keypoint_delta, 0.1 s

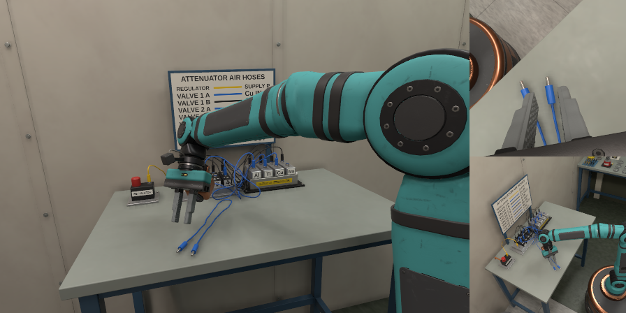R -145 302 613, -16 87 -46, -94 0 33, 24. Camera 380, -1 24 97, 100 4 0

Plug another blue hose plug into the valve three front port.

R507561507490484479490484481
